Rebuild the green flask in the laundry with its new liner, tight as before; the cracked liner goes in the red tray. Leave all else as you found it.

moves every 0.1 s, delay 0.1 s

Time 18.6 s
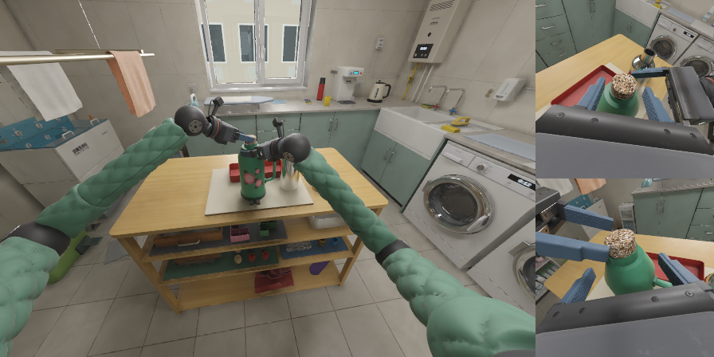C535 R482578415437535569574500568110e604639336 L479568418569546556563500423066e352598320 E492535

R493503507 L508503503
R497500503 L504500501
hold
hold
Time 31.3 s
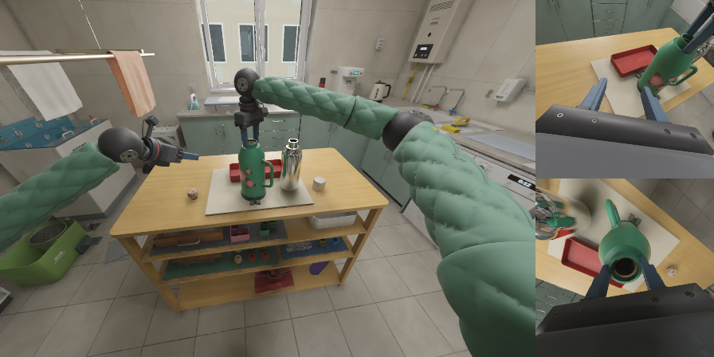C535 R481575418500600500440500420052e596544371 L428576398539553576589499455060e320595278 E492535

hold
R501499499500500500512
hold
hold
R501498499
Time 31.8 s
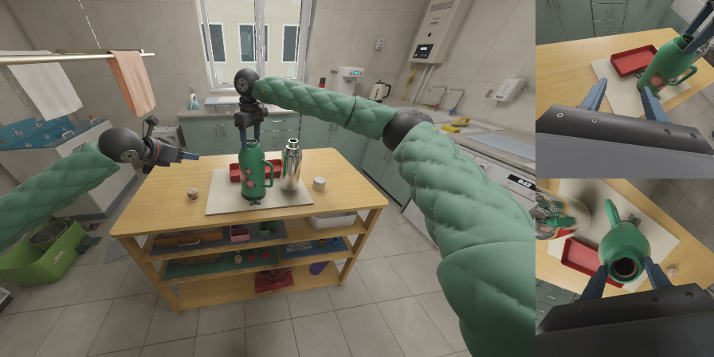C535 R481576418500600500440500420064e596544371 L428576397539553576589499455060e320595278 E492535

R502497499501509500500 L502498499
R502497499501530500500
R501498499500547500500
R501499499500555500500
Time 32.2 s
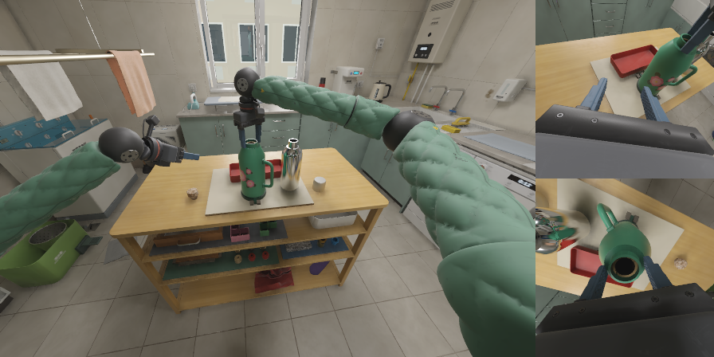C535 R481575418500600500420500439064e596544370 L428576397539553576589499455060e320595279 E492535

R501499499500556500500
R501498499500555501500
R501498499500555501500e496498501
R502499498500556500500
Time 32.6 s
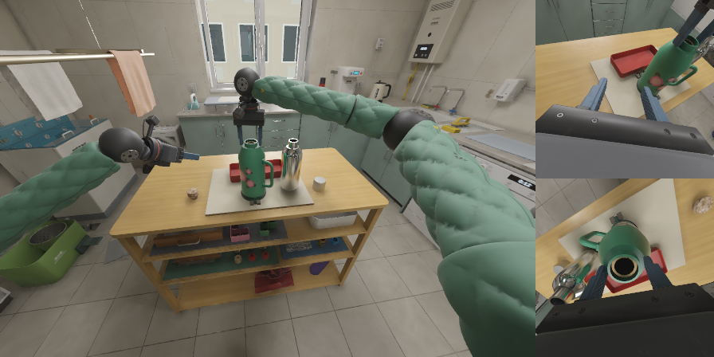C535 R481575418500600500401500517064e596543370 L428576397539553576589499455060e320595278 E492535

R502499498500555500500
R501499499500556500500
R501498499500555500500
R501498499500555500500
